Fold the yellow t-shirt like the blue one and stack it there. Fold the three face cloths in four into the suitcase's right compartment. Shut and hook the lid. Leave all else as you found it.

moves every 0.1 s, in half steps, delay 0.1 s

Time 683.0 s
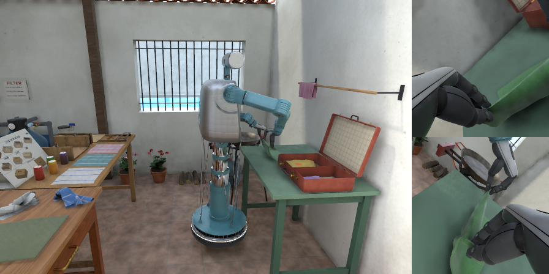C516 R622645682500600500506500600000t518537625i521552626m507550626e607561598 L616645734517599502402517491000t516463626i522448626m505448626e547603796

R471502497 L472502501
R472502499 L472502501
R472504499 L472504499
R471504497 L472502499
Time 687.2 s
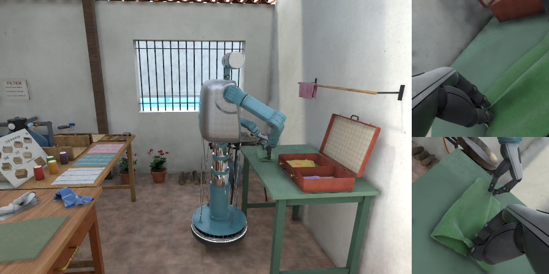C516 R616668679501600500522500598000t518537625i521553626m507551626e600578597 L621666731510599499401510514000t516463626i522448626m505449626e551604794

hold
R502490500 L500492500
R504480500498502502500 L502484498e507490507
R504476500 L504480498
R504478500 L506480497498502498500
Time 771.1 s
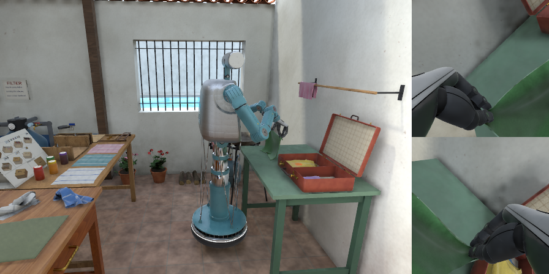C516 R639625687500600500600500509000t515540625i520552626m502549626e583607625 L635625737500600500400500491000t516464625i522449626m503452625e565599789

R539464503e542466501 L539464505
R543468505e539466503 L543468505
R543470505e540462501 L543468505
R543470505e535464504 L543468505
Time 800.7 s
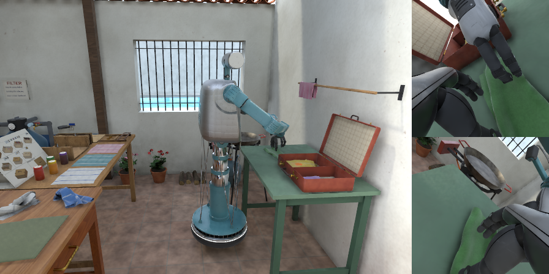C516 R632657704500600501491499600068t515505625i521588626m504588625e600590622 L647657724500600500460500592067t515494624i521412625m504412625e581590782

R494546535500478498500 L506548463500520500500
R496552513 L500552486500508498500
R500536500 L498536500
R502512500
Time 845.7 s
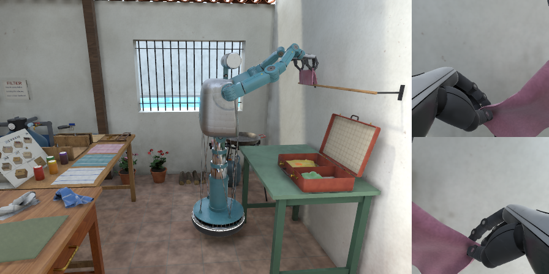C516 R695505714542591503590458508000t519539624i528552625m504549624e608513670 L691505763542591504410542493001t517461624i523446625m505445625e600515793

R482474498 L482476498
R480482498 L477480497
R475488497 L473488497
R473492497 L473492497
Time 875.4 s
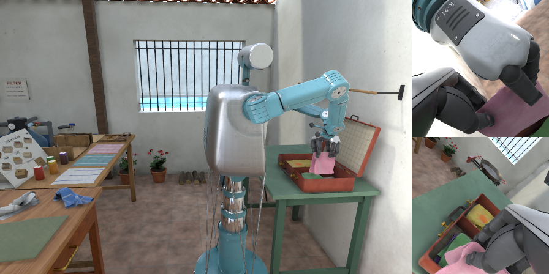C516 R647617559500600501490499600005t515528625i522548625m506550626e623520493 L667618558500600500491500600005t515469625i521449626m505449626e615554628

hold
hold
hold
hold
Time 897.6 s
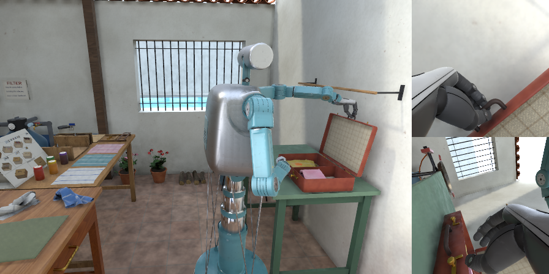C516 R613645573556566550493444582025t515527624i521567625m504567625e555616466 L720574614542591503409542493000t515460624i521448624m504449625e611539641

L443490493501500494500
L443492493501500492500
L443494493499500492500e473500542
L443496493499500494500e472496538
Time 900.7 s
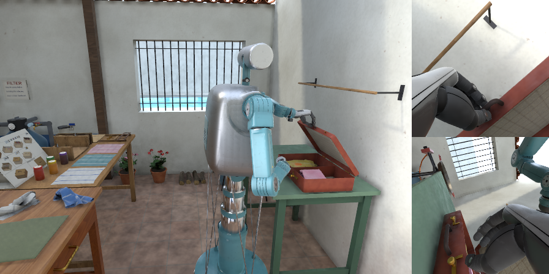C516 R613645573556566550493444583025t515527624i521567625m504567625e555616466 L658588609563578505422563494000t514461624i521448624m504450625e585552674

L455530491501502496500
L455532491501500496500e494526499
L455534491501500496500e498524496
L457536491501500494500e498526496
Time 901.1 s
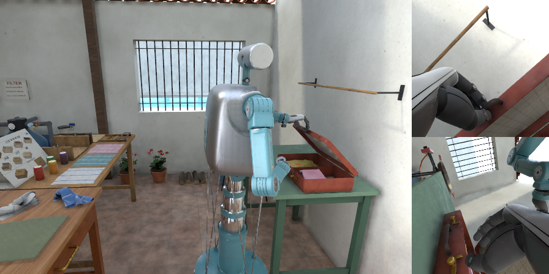C516 R613645573556566550493444583025t515527624i521567625m504567625e555616466 L650595609565576506425566494000t514460624i521448624m504450625e583557674

L459538491
L459538493501500496500
L461540493501502496500
L463542492501502494500
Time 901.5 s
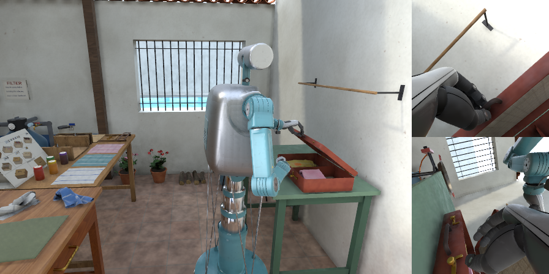C516 R613645573556566550493444583025t515527624i521567625m504567625e555616466 L642603608568573506428569494000t514460623i521448624m504450625e582563673

L463544492501500494500
L465546492501500496500e500534486
L467544494501500496500e501528488
L477528495
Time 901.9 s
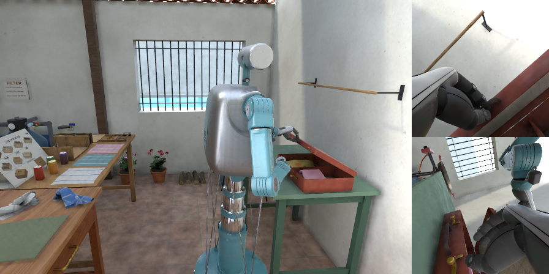C516 R613645573556566550493444583025t515527624i521567625m504567625e555616466 L636612607572569506431572495000t514459623i521448624m504450625e580570672

hold
Lm500503498
hold
L492504497
L483522496
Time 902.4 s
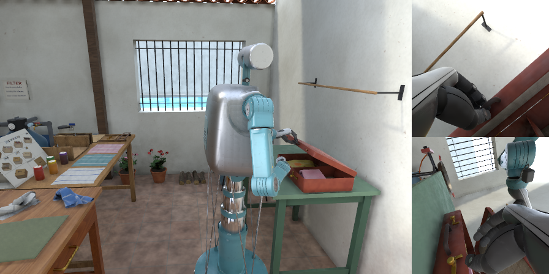C516 R613645573556566550493444583025t515527624i521567625m504567625e555616466 L635615607572569506432573494000t514459623i521448624m504450624e580573671

L475540495502502500500
L473548495502500498500e480542488
L475548495501500496500
L475548495501500496500
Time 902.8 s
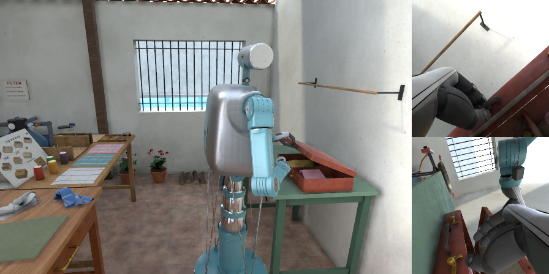C516 R613645573556566550493444583025t515527624i521567625m504567625e555616466 L632621607573568506432574495000t514458623i521448624m504450624e578577670

L477548495503502496500e484536486
L479548496501500496500e478538487
L479548496501500496500t504487495m501504498e482536484
L481550496
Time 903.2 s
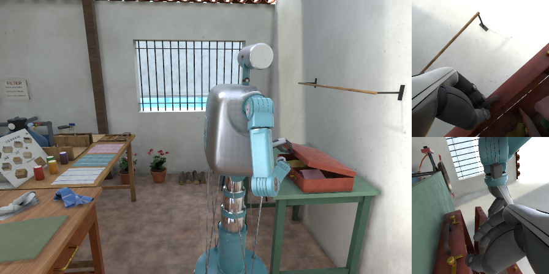C516 R613645573556566550493444583025t515527624i521567625m504567625e555616466 L628631607576565506436576495000t514458623i521448624m504450624e575585667

L483548496502502498500
L485530496
L490514497502500500500
hold
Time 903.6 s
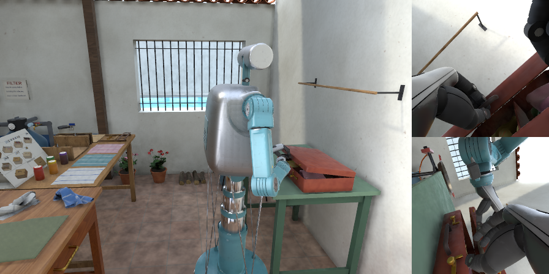C516 R613645573556566550493444583025t515527624i521567625m504567625e555616466 L626639607578562506438578495000t515457623i521448624m505450624e573590664

hold
hold
L494506497
L494510497
L494514499
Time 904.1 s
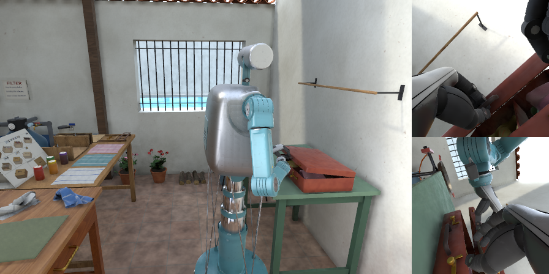C516 R613645573556566550493444582025t515527624i521567625m504567625e555616466 L626639607578562506438578495000t515457623i521448624m505450624e573590664

L494514499502500500500
L494514499
L494514499
L494514499
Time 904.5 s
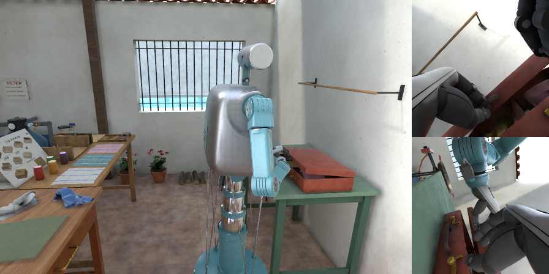C516 R612645573556566550493444583025t515527624i521567625m504567625e555616466 L626641607578562506439579495000t515457623i521448624m505450624e572591663

L494514499502500500500t502488496i500509497
L494514501
L496514500
L496514499t502487495m500504498
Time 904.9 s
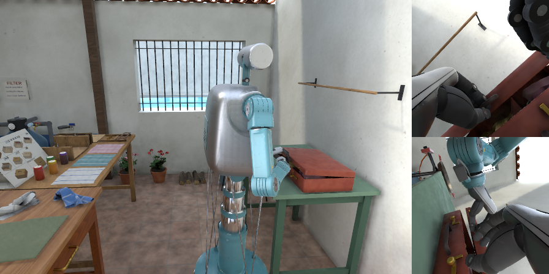C516 R612645573556566550493444583025t515527624i521567625m504567625e555616466 L626644607579561507439579495000t515457623i522448625m505450624e572593662

L496514499500500500500
L496512499
L496512500502500500500
L496512500
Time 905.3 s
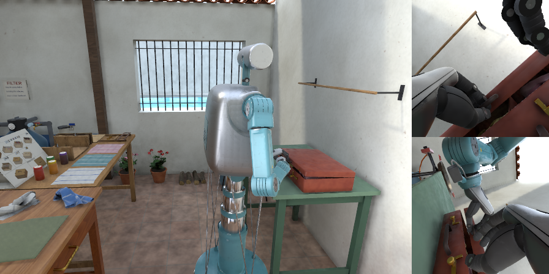C516 R612645573556566550493444583025t515527624i521567625m504567625e555616466 L625646607579561506439579495000t515457623i522448625m505451624e572594661

L496512500502500500500
L496510500
L496510500
L496510499500500500500e505504491
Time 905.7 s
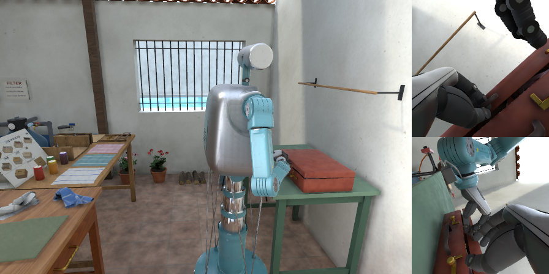C516 R612645573556566550493444582025t515527624i521567625m504567625e555616466 L625648607580560507440580496000t515457623i522448625m505451624e571595660

L498510498
L498512500502500500500
L496512500
L496510500
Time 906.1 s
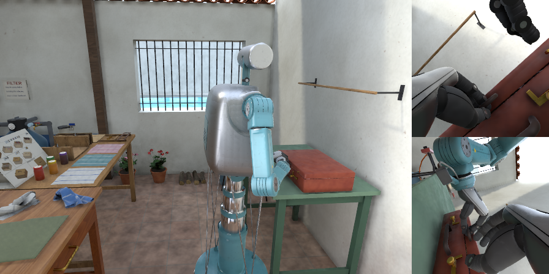C516 R612645573556566550493444582025t515527624i521567625m504567625e555615466 L625650607580560507440580496000t515457623i522448625m505451624e572596659

L498494500
Li498509496m500505498
hold
hold
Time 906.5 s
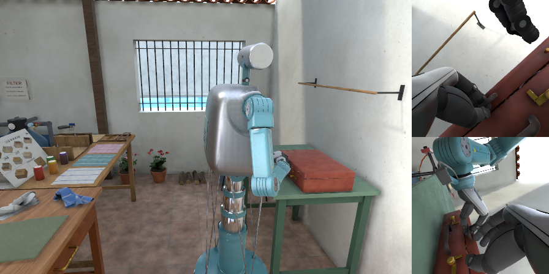C516 R613645573556566550493444582025t515527624i521567625m504567625e555615466 L625650607580560507440580496000t515456623i522448625m505451624e572596659

hold
Lt502487495
hold
L498502500
L496506500500500498500
L496506500
L498506500
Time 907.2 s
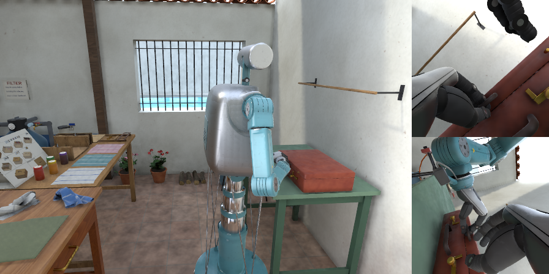C516 R612645573556566550493444582025t515527624i521567625m504567625e555615466 L625651607580559507441581496000t515456623i521448625m504451624e572596659

Lt502488495
L498506500500500500500i499510496
L498508500
L498496500
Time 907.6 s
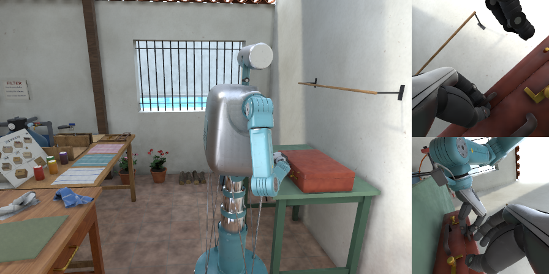C516 R612645573556566550493444582025t515527624i521567625m504567625e555615466 L625651607581559507441581495000t515455623i521447625m504451624e572597658

hold
hold
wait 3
L494498499t501490496i499508497m500504498
L494502499t501496499i499504499m500502500
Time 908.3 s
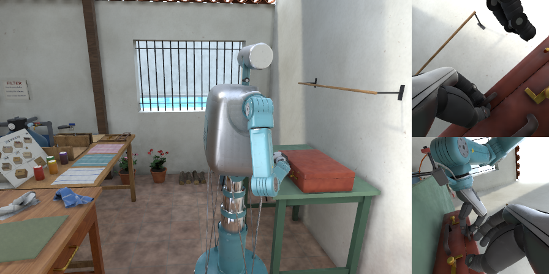C516 R612645573556566550493444582025t515527624i521567625m504567625e555615466 L625651607580559507441581495000t515456623i521447625m504451624e572597658

L492502499t500501500i500500499m500499500
L490500499t500501500i500500499
L490500499t500502500i500500499m500499499
L490498499t500502500i500500499m500499499e488502503
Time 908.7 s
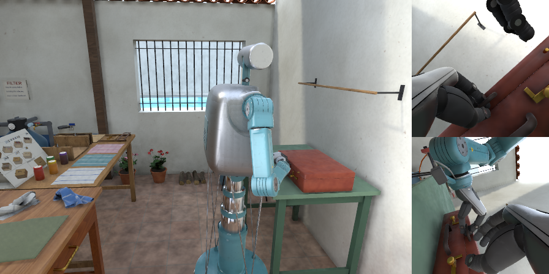C516 R612645573556566550493444582025t515527624i521567625m504567625e555615466 L625651607580559507441581495000t515457623i522444625m504449625e571597658

L490498499t500505500i500498499m500496499e483504506
L490498499t500512501i500492500m500485501e483504506
Lt500513501i499489499m501487499
Lt500510501i499491499m501487498
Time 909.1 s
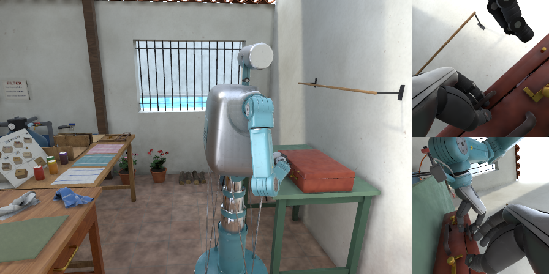C516 R613645573556566550493444582025t515527624i521567625m504567625e555616466 L623651607580559507441581495008t515463623i522438625m504441626e569598659

Lt500506500i499496500m500495499
L500500500i500501501m499500501
L496496500
L482480500498502502500
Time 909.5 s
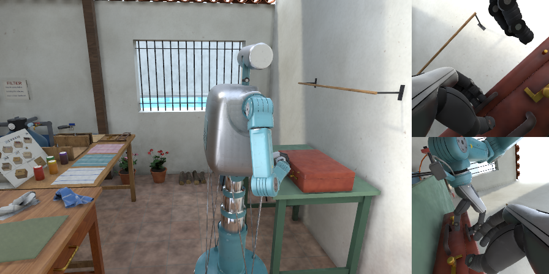C516 R612645573556566550493444582025t515527624i521567625m504567625e555615466 L623651607580559507441581496027t515473624i521430625m504430625e568598659

L466464502499504506500i500501500
L467470512507512505500
L477486523514524502500
L483494528518532500500
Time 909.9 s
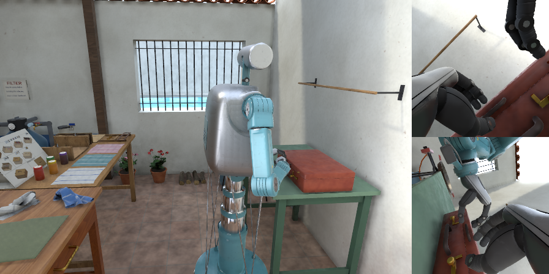C516 R612645573556566550493444582025t515527624i521567625m504567625e555615466 L617646608579561504439579499026t515473624i521432626m504432625e566594664

L484494530520532500500
L481494528520532502500
L481494528520532502500e471448540
L484496530518532502500e468448536
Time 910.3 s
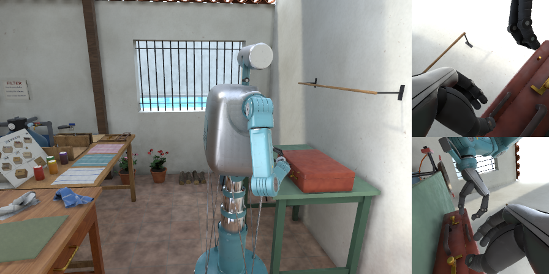C516 R612645573556566550493444582025t515527624i521567625m504567625e555615466 L614644613579562495441577524026t515473624i521432626m504432625e562583674

L484496530518530502500e466450532
L484494530518532502500e465450530
L486494530518532500500e469452526
R504506503 L493504529516530498500
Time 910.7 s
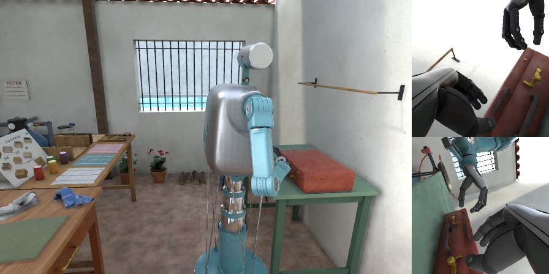C516 R612645573556566550493444582025t515527624i521567625m504567625e555615466 L610643619576564486449572548026t515473624i521432626m504432625e555572681

R509512507 L501514528514528498500
R511516509 L505518528512528499500
R509514507 L507518527510528497500
R509514507 L507520527510528497500e504498500
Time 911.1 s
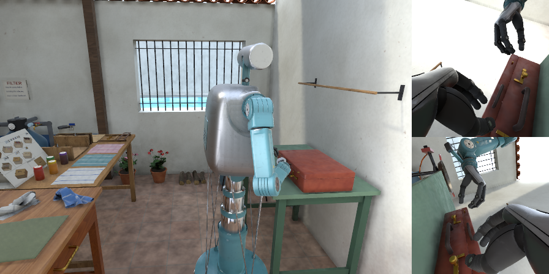C516 R614647574556566550493444582025t515527624i521567625m504567625e557616467 L609645625573564477462566565026t515473624i521432626m504432625e553567684

R509514507 L507520527510528497500
R511514509 L505518528512528497500
R509516509 L507518527512528497500
R509516509 L507518527512528499500
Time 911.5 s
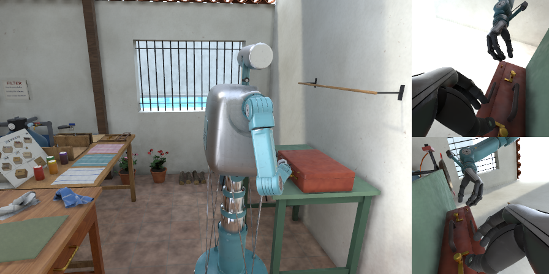C516 R616650575556566550493444582025t515527624i521567625m504567625e561616468 L611649631569564467479562576026t515473624i521432626m504432625e555567683

R509514507 L507516525510526499500
R506508503 L504510516506518499500
L503504506
hold
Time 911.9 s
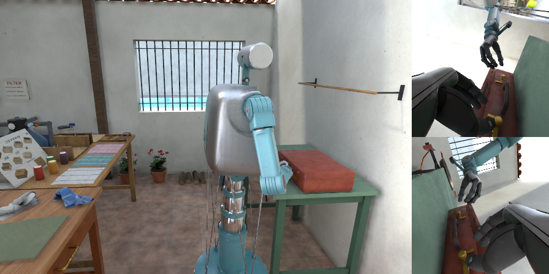C516 R618653577556566550493444582025t515527624i521567625m504567625e564615470 L612653635563566459494557582026t515473624i521432626m504432625e560567682

hold
R505508507t500501500i500498500m500499500 L507508495t500499501i500502500m500502500
R512514513t500504499 L517516492500498500500t500497500i500503499m500502499
R514518516t500501500i500499500 L521518489t500499500i500501500m500501500
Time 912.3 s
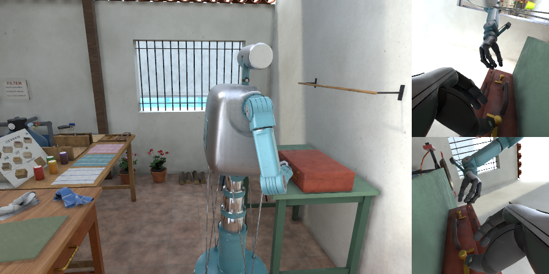C516 R618653577556566550493444582025t515527624i521567625m504567625e565615470 L613653635563566459494556582026t515473624i521433626m504433625e561568682

R514518514t500504499i500498499m500499500 L521518489
R514518514t500499500i500500501 L521518491
R514516514i500501500 L521518489
R516518514500502500500 L519518490
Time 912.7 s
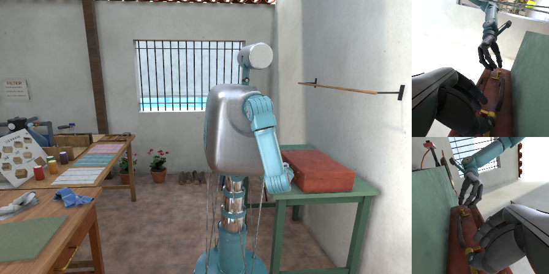C516 R621657580556566550493444582020t515530624i521565625m504566625e571615474 L617657633564566460494557582023t515472624i521434626m504434625e564572679

R514518512 L517516490
R509510509 L509510493
hold
R500500500 L500500500
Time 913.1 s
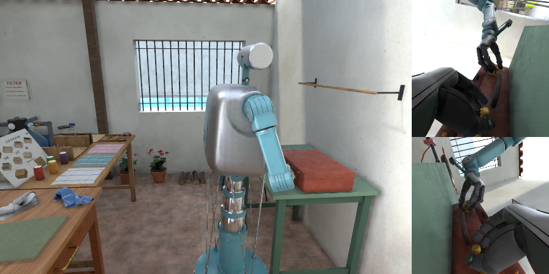C516 R624660583557566549493444582023t515528624i521566625m504566625e575615477 L620660631564566460494557582024t515472624i521434626m504434625e567575676

hold
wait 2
Rt500503500i500497500m500496500 Lt500496500i500506500m500505500
hold
Rt500503500i500496500m500496500 Lt500496500i500506500m500506500
